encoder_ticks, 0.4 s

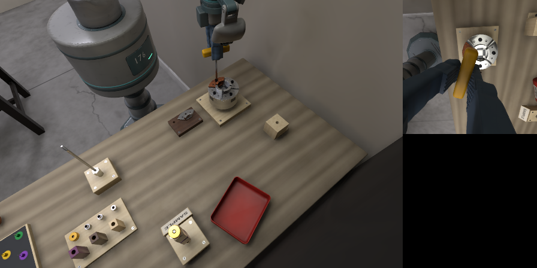R joints 2 24 118 -1 37 134, 496 -23 205, 1 -1 -100, 70 -71 2, 16. Torso joints 249. Base. Camera 721 -476 621, -29 42 -86, 88 47 -7
2075,2324,3396,2034,2465,3574,16,249,0,0,2048

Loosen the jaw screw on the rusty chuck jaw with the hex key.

2076,2330,3398,2033,2459,3632,0,249,0,0,2048
